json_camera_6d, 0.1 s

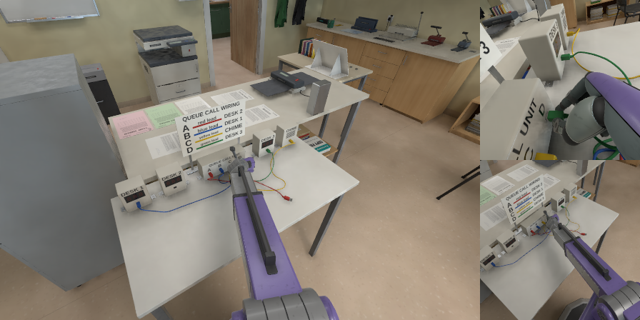R 8 12 1164, -38 5 92, 91 -16 39, 0, tips 11 41 120, 15 64 122, 7 33 70, -8 29 64, -17 31 57. Base. Camera 829, 0 -75 -66
{"arm": {"position": [0.008, 0.012, 1.164], "rotation": [-0.170, -0.985, -0.012, 0.907, -0.161, 0.388], "gripper": 0.000, "thumb": [0.011, 0.041, 0.120], "index": [0.015, 0.064, 0.122], "middle": [0.007, 0.033, 0.070], "ring": [-0.008, 0.029, 0.064], "little": [-0.017, 0.031, 0.057]}, "base": [0.000, 0.000, 0.000]}

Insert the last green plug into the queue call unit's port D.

{"arm": {"position": [0.001, 0.008, 1.171], "rotation": [-0.126, -0.992, 0.004, 0.911, -0.114, 0.395], "gripper": 0.000, "thumb": [0.020, 0.072, 0.102], "index": [0.023, 0.027, 0.106], "middle": [0.007, 0.032, 0.070], "ring": [-0.008, 0.029, 0.062], "little": [-0.017, 0.031, 0.057]}, "base": [0.000, 0.000, 0.001]}
